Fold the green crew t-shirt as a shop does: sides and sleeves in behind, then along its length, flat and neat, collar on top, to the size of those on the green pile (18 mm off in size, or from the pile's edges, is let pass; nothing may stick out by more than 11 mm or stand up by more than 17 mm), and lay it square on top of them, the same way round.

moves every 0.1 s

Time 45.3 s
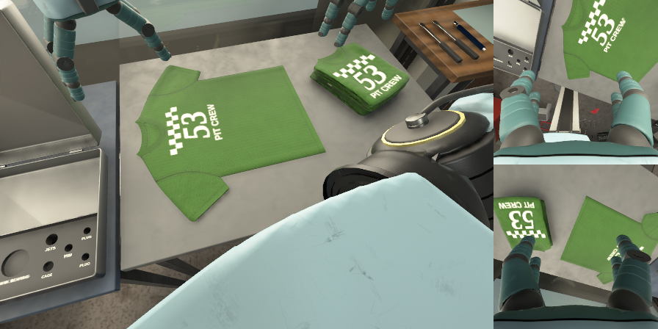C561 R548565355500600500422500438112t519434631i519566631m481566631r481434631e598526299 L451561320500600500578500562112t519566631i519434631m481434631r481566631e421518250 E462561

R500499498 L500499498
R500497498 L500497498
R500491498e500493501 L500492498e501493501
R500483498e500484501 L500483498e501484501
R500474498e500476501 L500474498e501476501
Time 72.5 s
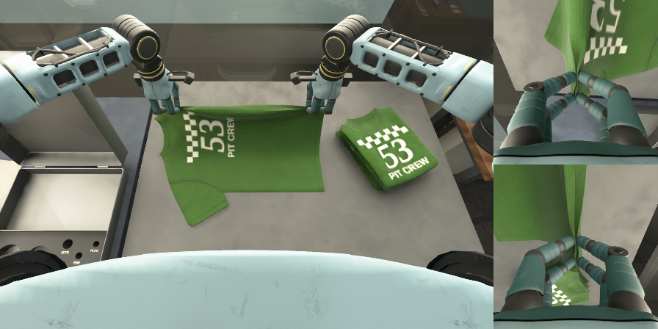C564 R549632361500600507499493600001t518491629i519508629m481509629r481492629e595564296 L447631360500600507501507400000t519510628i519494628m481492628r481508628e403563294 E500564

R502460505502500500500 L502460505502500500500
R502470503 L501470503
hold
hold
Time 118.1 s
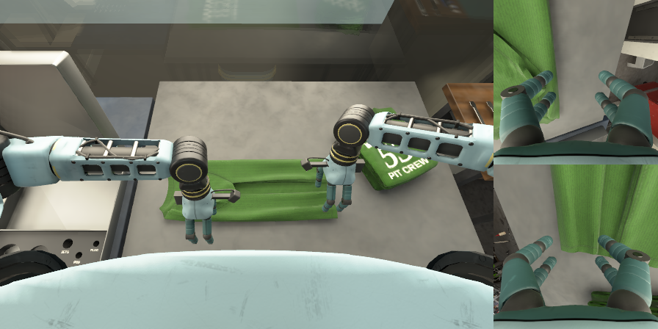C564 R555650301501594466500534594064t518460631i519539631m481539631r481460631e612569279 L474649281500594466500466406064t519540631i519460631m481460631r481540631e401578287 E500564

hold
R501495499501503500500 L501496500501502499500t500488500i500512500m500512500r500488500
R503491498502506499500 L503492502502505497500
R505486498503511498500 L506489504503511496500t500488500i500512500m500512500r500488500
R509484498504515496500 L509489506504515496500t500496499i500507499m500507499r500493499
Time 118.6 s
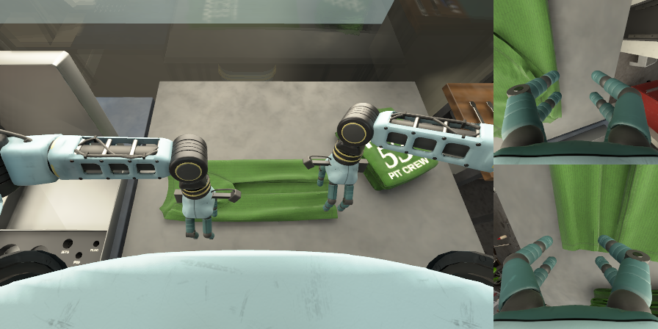C564 R556648301500595467505533594064t518460631i519539631m481539631r481460631e614567277 L475647282501595467495468406042t519528631i519471631m481471631r481529631e401577287 E500564

R512481499504517496500 L513489509504519496500t500485495i500523493m500523493r500477493
R516480500504518496500 L517488512504520495500t500495499i500507499m500507499r500493499
R519478500504518496500 L521488514505520495500t500487497i500518494m500518494r500482494
R521477500505518495500 L523488515505520495500t500506503i500491503m500491503r500509503
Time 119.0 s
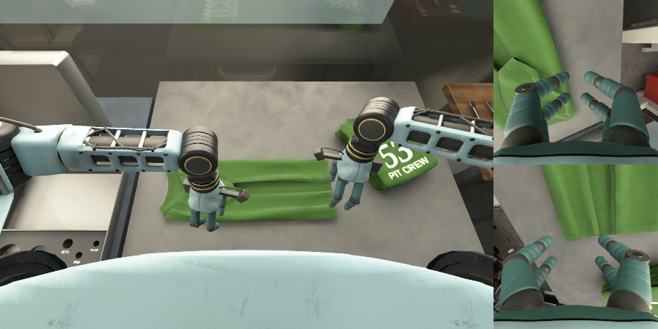C564 R560642301498596472525527593064t518460631i519539631m481539631r481460631e618563272 L480643286499596472473473408017t519518629i519485628m481485628r481515628e406576292 E500564

R523475500505518495500 L526488516505520495500
R524475499505518495500 L528488517505520495500
R524476500504518496500 L530489517505520495500
R524476500504518496500 L530490517505520495500
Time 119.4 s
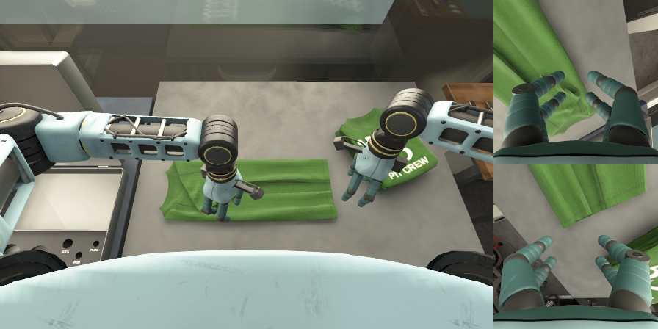C564 R568634302498598478545520587064t518460631i519539631m481539631r481460631e623558264 L489640292498597477451479415032t519525631i519476631m481476631r481524631e414575297 E500564

R523478501504518496500 L530491517505520495500
R522479500504518495500 L530493517505520495500
R520481501504518495500 L529494515505520494500e526493511
R517483501504518495500 L528496513505520495500
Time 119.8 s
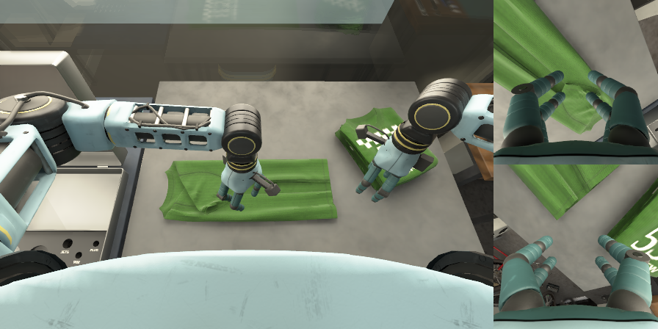C564 R575627302498599483562514577064t518460631i519539631m481539631r481460631e626554256 L499637298499598483432486428033t519525631i519475631m481476631r481524631e424574301 E500564

R515485501504517496500 L526497511505518496500
R513487501503517497500 L524499510504517497500
R513488500503517498500 L524500510504516498500
R512488501503517499500 L523501509503516498500
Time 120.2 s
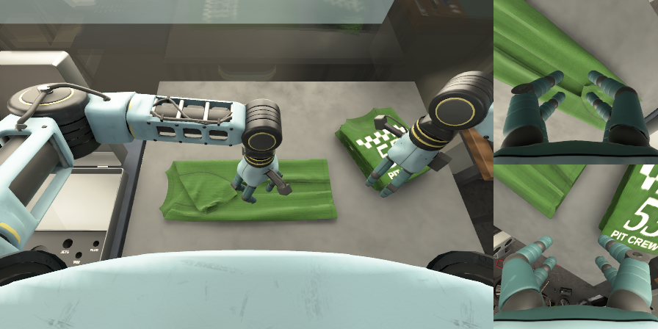C564 R580623303499599487577509564064t518460631i519539631m481539631r481460631e627551251 L507637302499599487419492442033t519525631i519475631m481475631r481524631e432572303 E500564

R511488501503517499500 L523501509503515498500
R511489501503517499500 L523501509503515498500
R510490500503518498500 L523501508504515498500
R510490501503518498500 L523502508504515498500
